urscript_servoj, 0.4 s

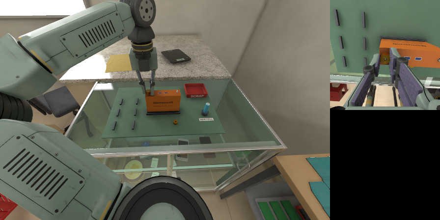R joints -68 116 67 107 58 102 -51, 632 47 139, 0 0 -100, 7 -100 0, 18. Torso joints 571. Base. Head -3 47. Camera 236 -3 433, 69 -3 -73, -5 -100 0
servoj([-1.1908, 2.0295, 1.1757, 1.8611, 1.0051, 1.7766, -0.8913])
rq_move(217)
set_torso([0.571])
set_base([0.000, 0.000, 0.0000])
set_head([-0.0453, 0.8132])

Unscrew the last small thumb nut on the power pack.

servoj([-1.1878, 2.0291, 1.1779, 1.8611, 1.0068, 1.7741, -1.8062])
rq_move(223)
set_base([0.000, 0.000, -0.0001])
set_head([-0.0457, 0.8111])
